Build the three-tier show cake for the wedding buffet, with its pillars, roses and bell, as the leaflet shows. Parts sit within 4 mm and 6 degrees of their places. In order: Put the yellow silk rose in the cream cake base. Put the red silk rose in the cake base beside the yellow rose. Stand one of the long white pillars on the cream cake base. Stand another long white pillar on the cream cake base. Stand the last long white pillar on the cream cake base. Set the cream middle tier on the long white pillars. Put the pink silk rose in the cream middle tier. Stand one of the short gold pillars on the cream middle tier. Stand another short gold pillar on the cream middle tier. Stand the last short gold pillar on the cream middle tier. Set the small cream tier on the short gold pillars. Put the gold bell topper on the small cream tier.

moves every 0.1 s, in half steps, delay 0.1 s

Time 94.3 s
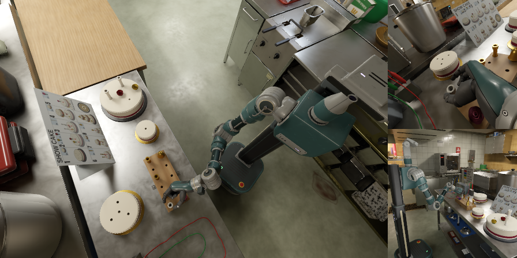C566 R493720255458553426413500549023t515520624i515574626m506543574r490541566l478539559e563731348

hold
hold
R502498499t499503500i500496500
Rt499505500i500494500
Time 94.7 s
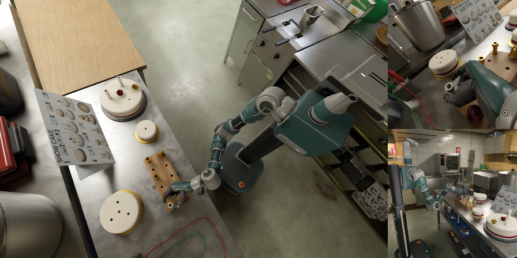C566 R494722255458553426413500549023t515520624i515574626m506543574r490541566l478539559e563731348

Rt500505500i500493500
Rt500504500i500493500
Rt500504500i500493500
Rt500504500i500493500
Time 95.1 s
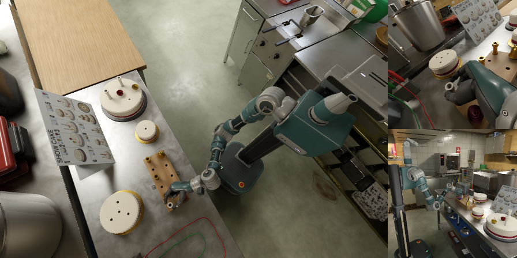C566 R493722255458553426413500549013t515526624i515565626m506543574r490541566l478539559e563731348

Rt500504500i501493500
Rt500505500i501493500
Rt500505499i501494498
Rt501510497i502489496m500500497r500500498l501500498
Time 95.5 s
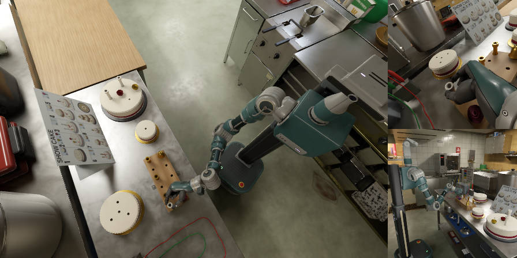C566 R493722255458553426413500549009t515528625i516561627m506543574r490541566l478539559e563731348

R503496501t502515495i503485494r500500497
R503478501i502486495m500500497l501500497
R503456501t502516496i502485495m500500497r500500497
R500440500m500500497r500500497l501500498
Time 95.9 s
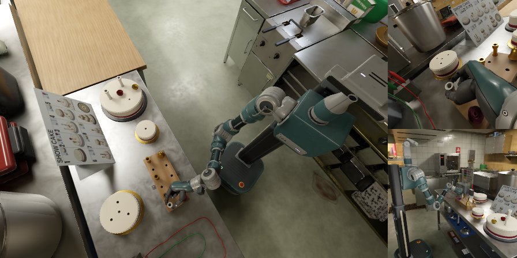C566 R493718255458553426413501549008t515529624i516560626m507544571r490541563l479539557e563731348

R496436502502500499500m500500497l500500498e472484478
R480446505502502499500m500500497r500500497l500500498e467482483
R460462513500506500500e469482486
R438470519500510500500m500500497r500501497l500501498e466480490
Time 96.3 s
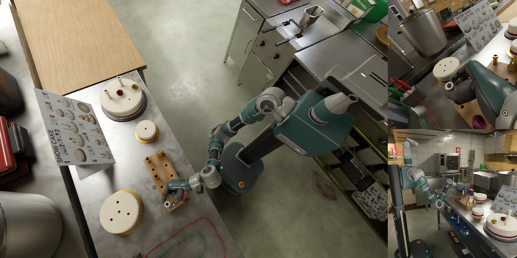C566 R490707255458554427414501550008t515529624i516560626m507544568r490540560l479539554e557728343

R423472528501512502500e462476494
R420474545501514502500m500500497l500501498e463478507
R427476564500514500500r499501498l500501498e469482519
R437480581498516501500e476488534
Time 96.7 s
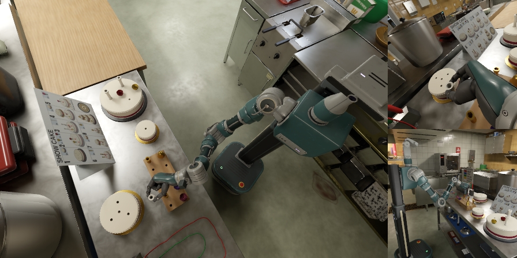C566 R471701265450554432419500559008t515529624i516560626m507544564r490541557l478541552e548722343

R449484591499516503500m500501498l500501499e483492544
R457488596501514502500e489496550
R464490600500514500500e492496553
R470494603500514500500e498498556
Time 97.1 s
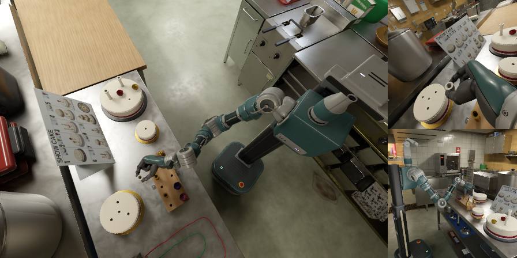C566 R460699284444553437425500567008t515529624i516560626m507545562r490542556l478542551e546722351

R473494604500516500500e501496557
R474494603501516502500
R474494603501514502500
R474494603500514500500
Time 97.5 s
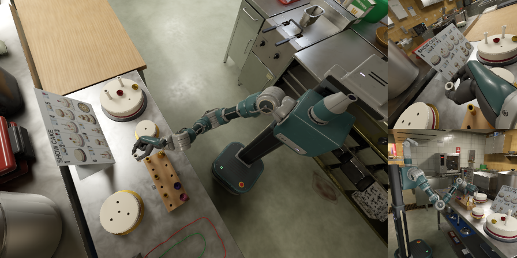C566 R453698307437553444433500574008t515529624i516560626m507545562r490542556l478542551e546721364

R473492604500514500500e502490550
R473494604500514500500e503488552
R473494604500514500500e505490547
R474494603501514502500e506490539
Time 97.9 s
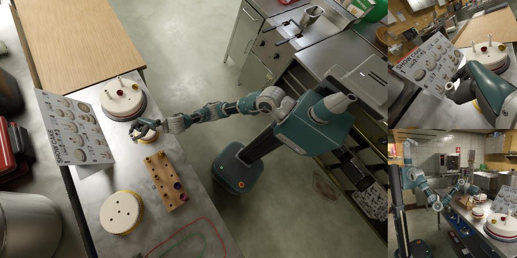C566 R446697330432553450441500581008t515529624i516560626m507545562r490542556l478542551e547719375

R474494603503514501500e507490537
R474494603500516500500e505488533
R474494603500516500500e501488530
R473494604500514500500e500486529
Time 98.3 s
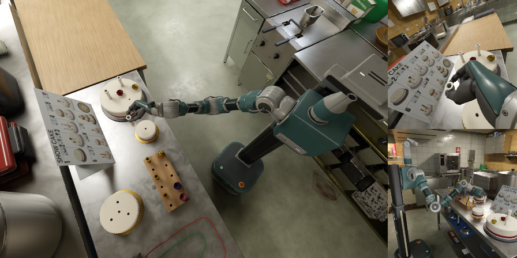C566 R439696356426553459451499587008t515529624i516560626m507545562r490542556l478542551e549717385

R473494604501514502500e500484527
R474494603501514502500e496484524
R474496603500514500500e493482521
R474494599500514500500e490480520
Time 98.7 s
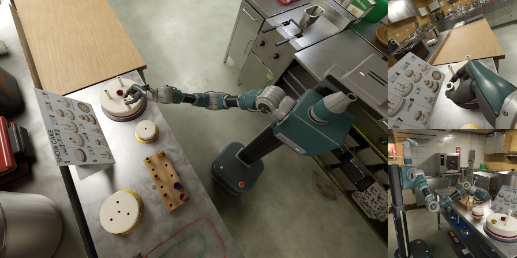C566 R432695379422553467460499592008t515529624i516560626m507545562r490542556l478542551e549713390

R477494591501514502500e489480519
R484502572501512502500
R489508552500508500500
R495520527
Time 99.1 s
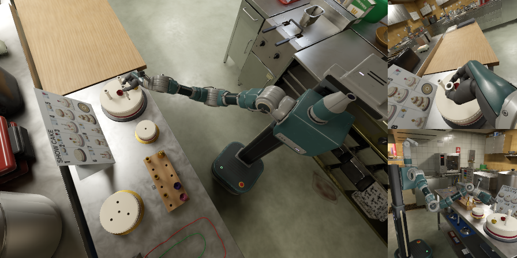C566 R427696395420553473467499594008t515529624i516560626m507545562r490542556l478542551e547711393

R501526511
R503518501501502502500
R503506501
hold
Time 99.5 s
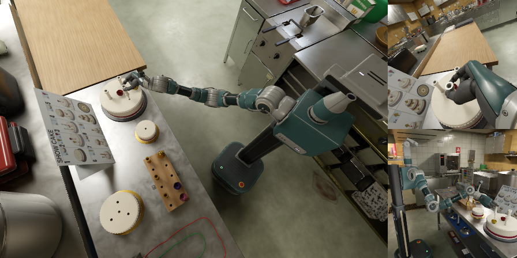C566 R427700397419553474468499595008t515529624i516560626m507545562r490542556l478542551e548712393

hold
R504508498
R504516498
R504520498
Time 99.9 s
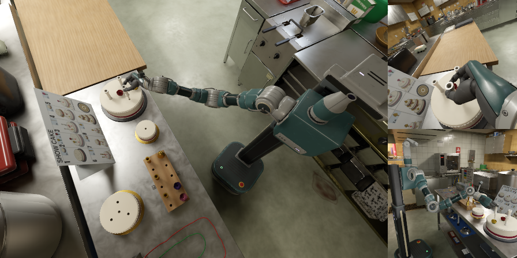C566 R427701397419553474469499595008t515529624i516560626m507545562r490542556l478542551e549712392

R503520501
R503524501e505502502
R503528501
R504528500t503515496r500501500
